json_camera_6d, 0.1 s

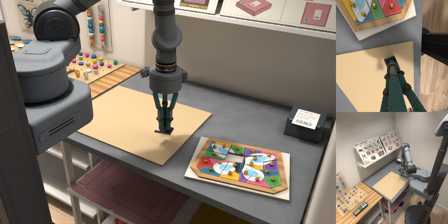R -11 43 1077, -2 86 50, 3 50 -86, 11. Base. Camera 666, 1 -86 -50
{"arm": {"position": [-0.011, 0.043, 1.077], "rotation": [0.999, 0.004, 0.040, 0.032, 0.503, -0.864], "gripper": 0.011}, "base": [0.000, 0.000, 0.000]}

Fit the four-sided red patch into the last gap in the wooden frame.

{"arm": {"position": [0.029, 0.051, 1.065], "rotation": [1.000, 0.006, 0.020, 0.015, 0.505, -0.863], "gripper": 0.000}, "base": [0.000, 0.000, 0.000]}
